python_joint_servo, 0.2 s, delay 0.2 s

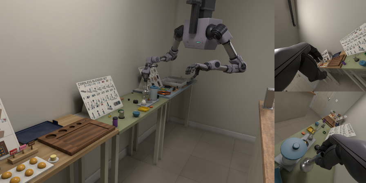R joints -29 38 123 44 -53 -20, 329 -332 976, 1 0 -100, 82 58 0, 14, tips 14 32 124, 22 61 126, 5 61 125, -12 41 57, -27 38 53. L joints -40 17 139 0 -19 5, 370 280 1144, 67 -2 -74, -72 22 -66, 40, tips 15 -19 124, 23 -74 125, 5 -75 125, -13 -75 122, -34 -75 109. Torso joints 648. Base. Camera 1479 1340 1393, -51 -82 -26, -85 52 6
right.servo_j([-0.502, 0.660, 2.145, 0.774, -0.921, -0.351])
right.gripper.move(0.014)
right.move_thumb(0.014, 0.032, 0.124)
right.move_index(0.022, 0.061, 0.126)
right.move_middle(0.005, 0.061, 0.125)
right.move_ring(-0.012, 0.041, 0.057)
right.move_little(-0.027, 0.038, 0.053)
left.servo_j([-0.700, 0.301, 2.423, 0.003, -0.333, 0.096])
left.gripper.move(0.040)
left.move_thumb(0.015, -0.019, 0.124)
left.move_index(0.023, -0.074, 0.125)
left.move_middle(0.005, -0.075, 0.125)
left.move_ring(-0.013, -0.075, 0.122)
left.move_little(-0.034, -0.075, 0.109)
torso.move(0.648)
base.move(0.000, 0.000, 0.000)

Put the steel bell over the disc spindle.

right.servo_j([-0.175, 0.677, 2.089, 0.992, -1.223, -0.496])
right.gripper.move(0.000)
right.move_thumb(0.020, 0.071, 0.104)
right.move_index(0.020, 0.039, 0.117)
right.move_middle(0.005, 0.043, 0.116)
right.move_ring(-0.012, 0.042, 0.056)
right.move_little(-0.027, 0.040, 0.051)
left.servo_j([-0.699, 0.298, 2.424, 0.006, -0.336, 0.090])
left.move_middle(0.005, -0.074, 0.125)
left.move_ring(-0.014, -0.075, 0.122)
left.move_little(-0.034, -0.075, 0.110)
